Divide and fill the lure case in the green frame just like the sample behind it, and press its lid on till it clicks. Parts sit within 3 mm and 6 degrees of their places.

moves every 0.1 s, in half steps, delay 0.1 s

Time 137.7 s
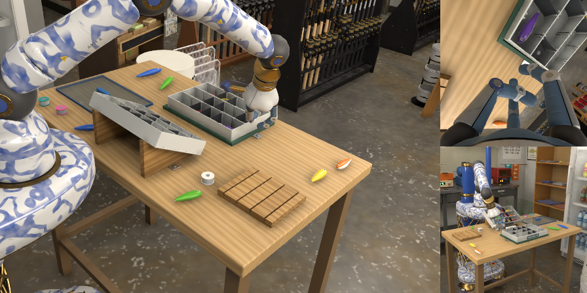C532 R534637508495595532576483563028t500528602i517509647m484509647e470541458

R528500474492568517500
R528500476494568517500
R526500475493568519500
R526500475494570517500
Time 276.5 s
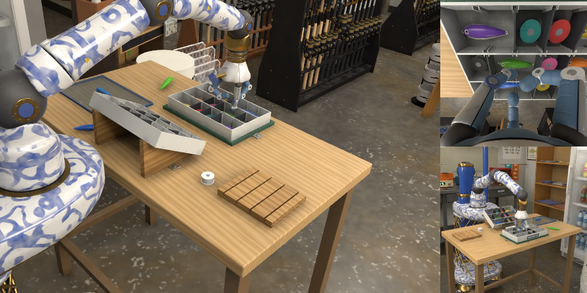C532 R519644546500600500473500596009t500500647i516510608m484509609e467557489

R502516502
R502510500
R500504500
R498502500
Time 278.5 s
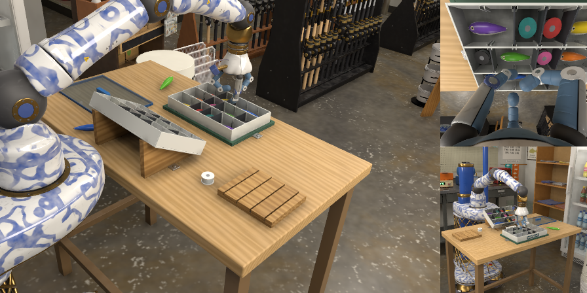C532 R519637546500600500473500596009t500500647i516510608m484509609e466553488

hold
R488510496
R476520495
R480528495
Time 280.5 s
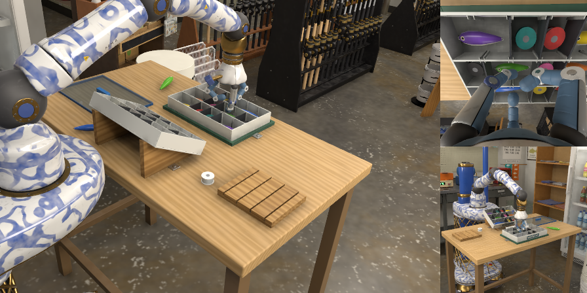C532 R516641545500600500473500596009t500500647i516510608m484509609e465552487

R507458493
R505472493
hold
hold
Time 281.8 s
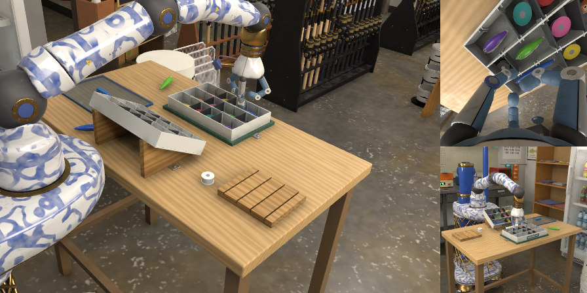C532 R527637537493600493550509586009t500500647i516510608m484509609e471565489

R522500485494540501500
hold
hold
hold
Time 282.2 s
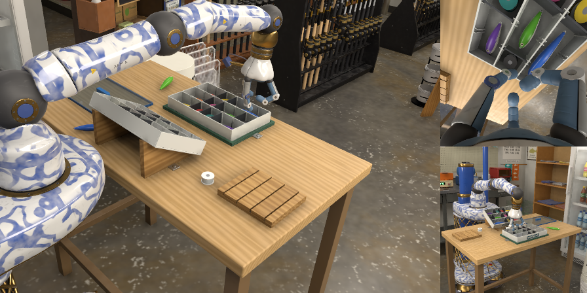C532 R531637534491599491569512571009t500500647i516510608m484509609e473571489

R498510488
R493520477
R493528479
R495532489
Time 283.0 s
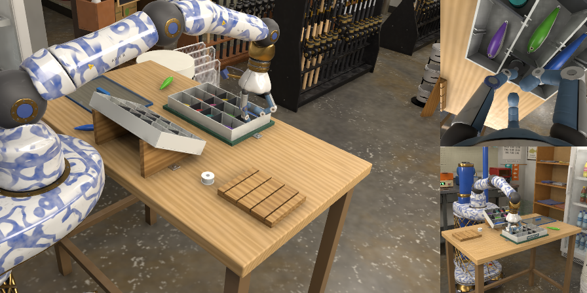C532 R530645530491599491569512572009t500500647i516510608m484509609e473566487

R498506502
R497504504
R497504506
R495504503
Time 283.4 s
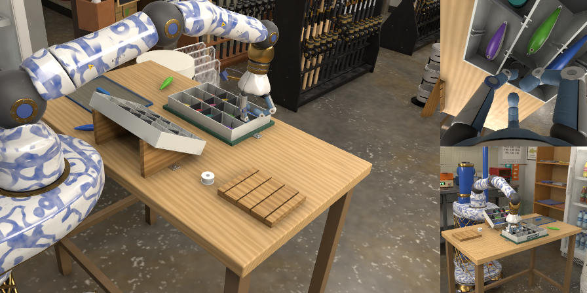C532 R530646531491599491569512572010t500501646i516510608m484509609e472566488

hold
R498502502
R500498502t500498502
R500492500
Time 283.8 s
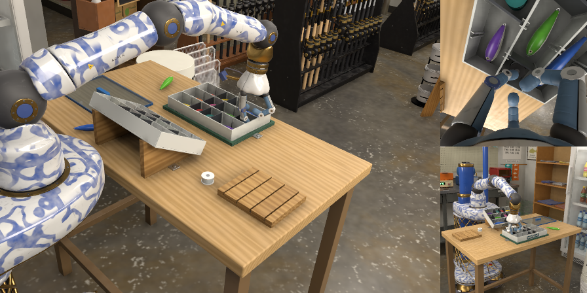C532 R529646531491599491569512572010t500501646i516510608m484509609e472566488

R500482500t500498501
R500470498
R507462493t500500499
R514458488t500501499
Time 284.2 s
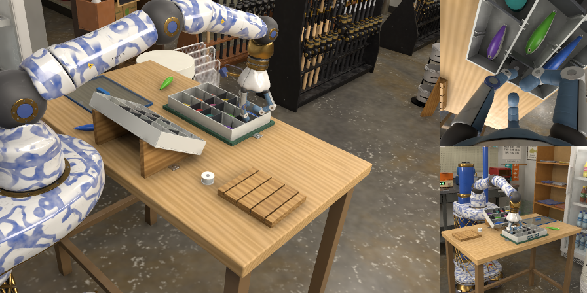C532 R529641531491599491569512572010t500499647i516510608m484509609e472563487

R512472489
hold
hold
hold
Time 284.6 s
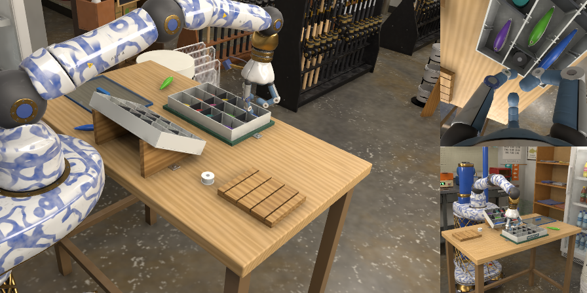C532 R531637530491599491569512572009t500500646i516510608m484509609e473563486

R484500500494480499500
R468500500488458498500
R462500499484448500500
R468500500483446504500
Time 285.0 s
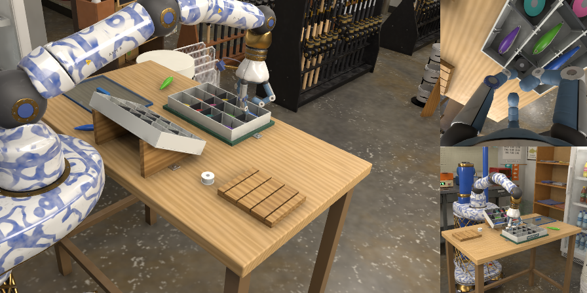C532 R526637529495598483549518585009t500500646i516510608m484509609e469559489

R472500500483446506500
R470500500483446508500
R466500499481448509500
R466502497483454510500
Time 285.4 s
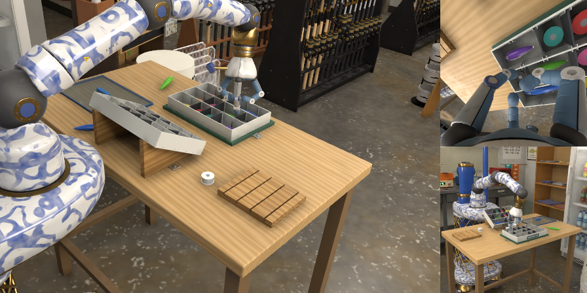C532 R519637529499594467507533594009t500500646i516510608m484509609e464558492

R478502499489472507500
R490498499496490501500
hold
hold
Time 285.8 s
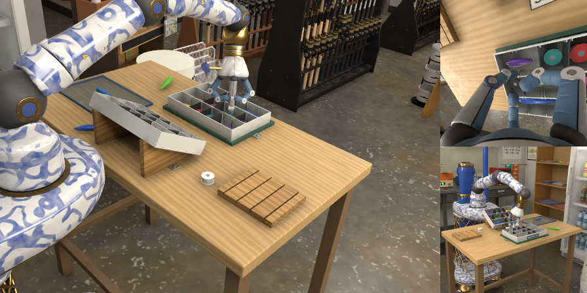C532 R517637528501593464499536593009t500500646i516510608m484509609e462557494

R509508481
R517516464
R517526466
R511536479
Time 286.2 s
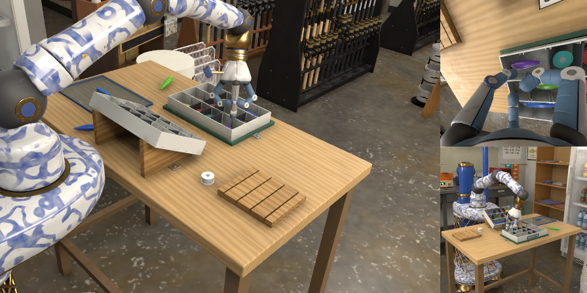C532 R520641523501593464499536593009t500500646i516510608m484509609e464556492

R505536491
R502526498
R500516500
R500510500
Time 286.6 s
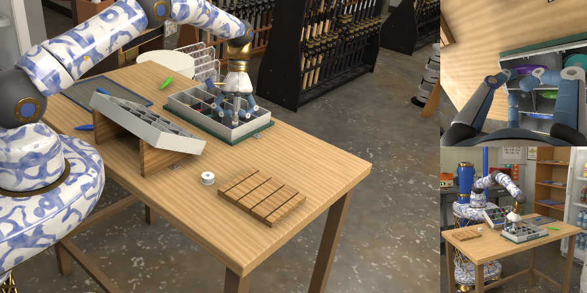C532 R520646522501593464499536593009t500500646i516510608m484509609e465558492

R498504500
R498500502
R495500505
R495502505
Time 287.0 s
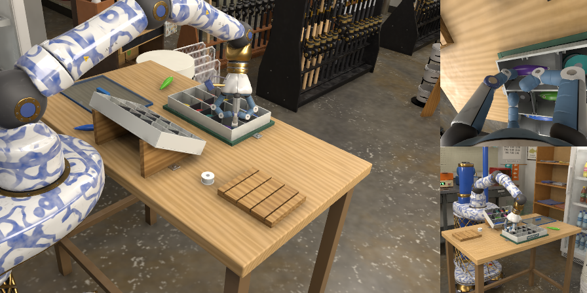C532 R520647522501593464499536593009t500500646i516510608m484509609e465558492

R495500503
R498500502
R498500502t500501500
hold
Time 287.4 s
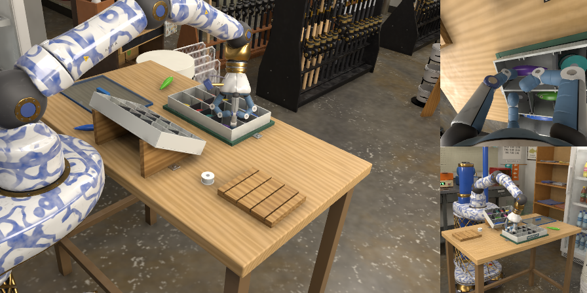C532 R519647523501593464499536593009t500500647i516510608m484509609e464558492

R500496500
R500490500
R500478498
R498468498
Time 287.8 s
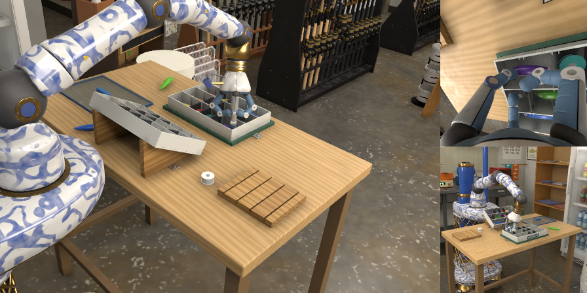C532 R519644523501593464499536593010t500501647i516510608m484509609e464557492

R494460501
R491460505
R493472505
hold
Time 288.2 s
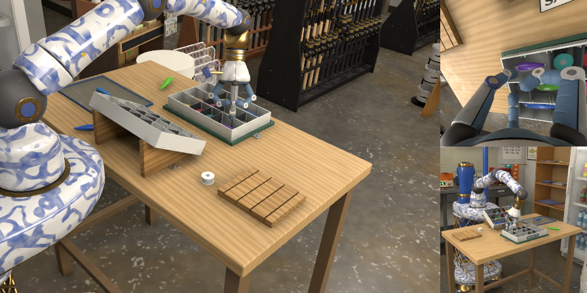C532 R518637524501593464499536593010t500501647i516510608m484509609e462553491

hold
hold
R497502506512488504500
R496504514524476505500
R496506512528470504500
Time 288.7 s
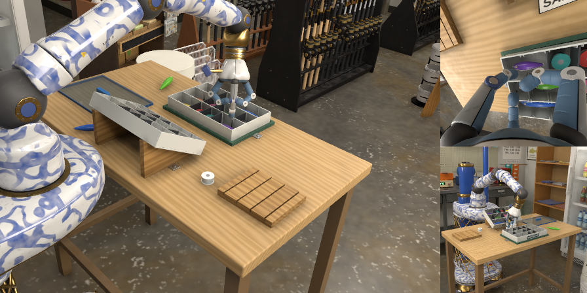C532 R517637525501595469493531595010t500501647i516510608m484509609e462549489

R499512510528470504500
R499522506522478503500
R499530504514486500500
R501528506
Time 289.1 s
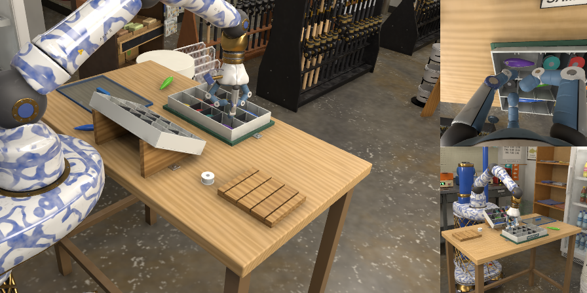C532 R517642527503599487474513596010t500501647i516510608m484509609e463544483

R505520507502498500500
R503516505
R502514500
R500510500
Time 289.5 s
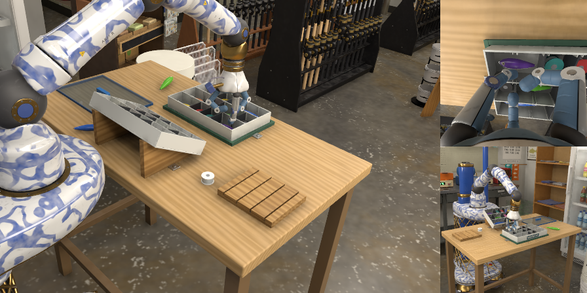C532 R518646528503599488473512595010t500501647i516510608m484509609e465547484

R500506500
hold
R498500498
hold
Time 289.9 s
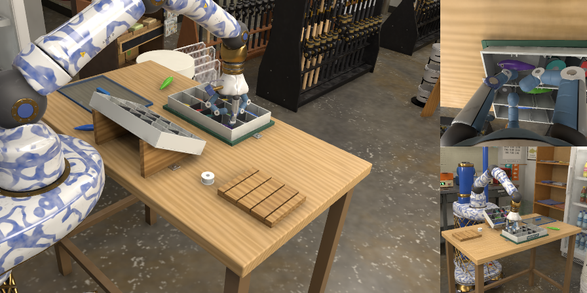C532 R517647528503599488473512595010t500501647i516510608m484509609e465547484

R498500498t500499500
hold
hold
R500498500
R502494500
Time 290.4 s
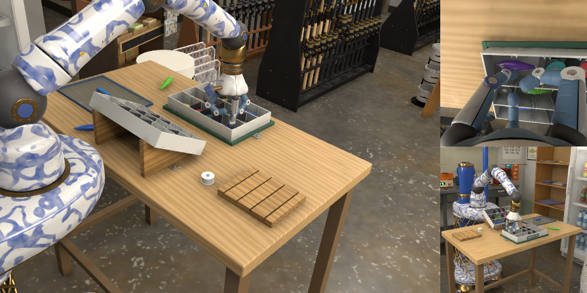C532 R517647528503599488473512595009t500500646i516510608m484509609e465547484

R502486500
R500480500
R496476497
R495474495
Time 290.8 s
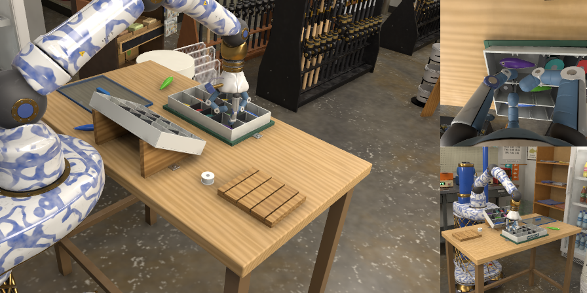C532 R517643528503599488473512595009t500500646i516510608m484509609e464545483

R498466500
R501462504
R501472506
R500490502
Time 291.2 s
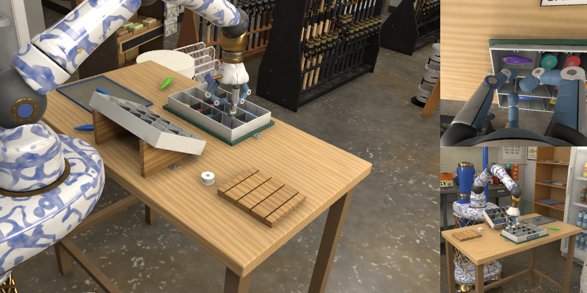C532 R517637528503599488473512595009t500500646i516510608m484509609e462542482

hold
hold
hold
R492500525502500500500
R484500554504500499500
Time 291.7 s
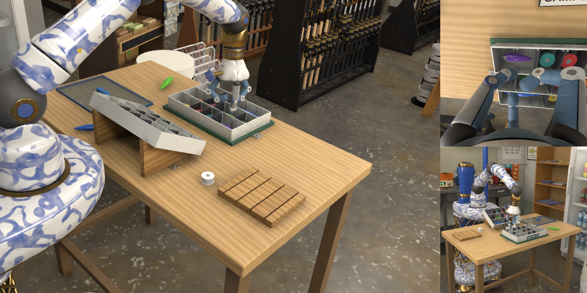C532 R517637530503599489473512596009t500500646i516510608m484509609e462543483

R474500583508500499500
R468500601514500500500
R465498610516500498500
R464498614519500497500
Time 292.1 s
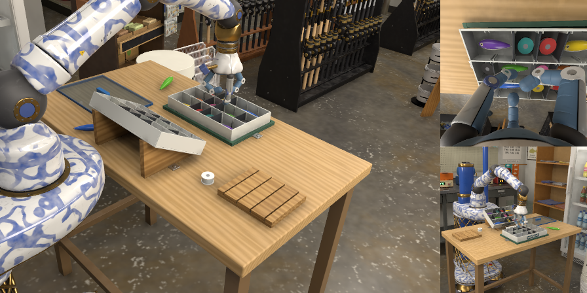C532 R511637547504600495473505596009t500500646i516510608m484509609e460550491

R464500612516500498500
R467500605514498498500
R474500587512498498500
R481500564508500499500
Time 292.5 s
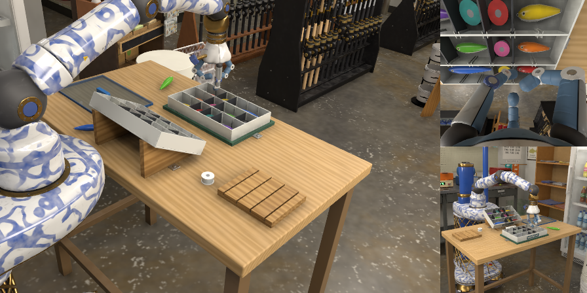C532 R504637571505600506472496596009t500500646i516510608m484509609e457562500

R489500533
hold
hold
R502500500502500500500
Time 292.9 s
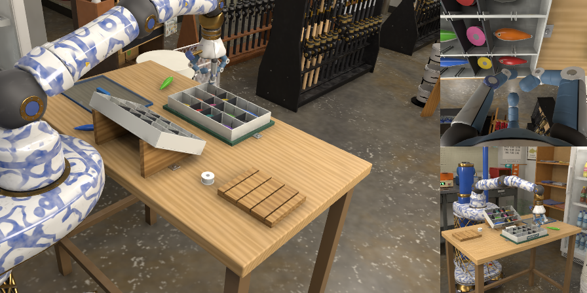C532 R502637577505600508473494596009t500500646i516510608m484509609e456567503

hold
R500498500
R500494500
R500490500
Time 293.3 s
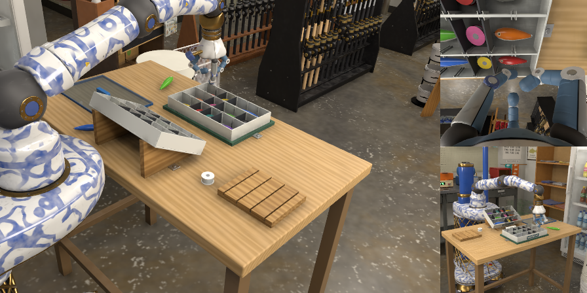C532 R502637577505599509473493596009t500500646i516510608m484509609e456567503

hold
R500496500
hold
hold
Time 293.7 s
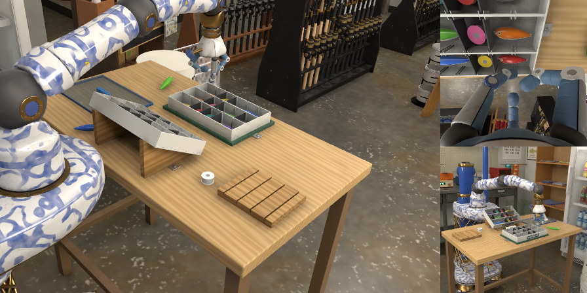C532 R502635577505599509473493596009t500500646i516510608m484509609e456567503

hold
Rt500488505i503502511m497502511
Rt500462509i517510531m483510531
Rt500443506i540523537m460524537
Rt500439497i548528525m452528525
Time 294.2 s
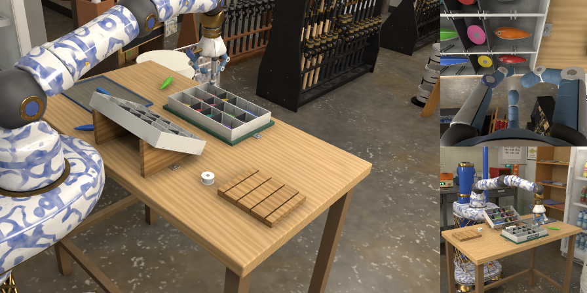C532 R502635577505599509473493596040t500475654i526515631m474515631e456567503

Rt500457492i534519508m466520508
Rt500475492i519511498m481511498
Ri507504498m493504498
hold
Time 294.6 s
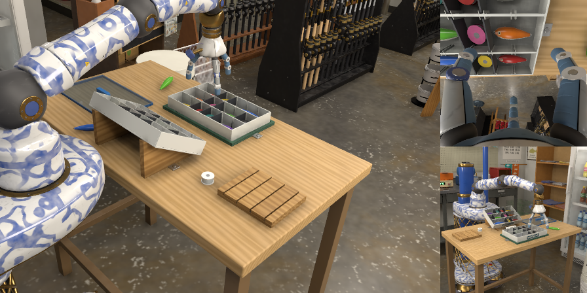C532 R502635577505599509473493596142t500419647i570540647m430540647e456567503

R496500499t500504500i497499500m502499500
R474500498500506500500t500511500i492495500m508496500
R444498498500512500500t500513500i490494500m510494500
R413498498500522502500t500510500i490494500m509495500
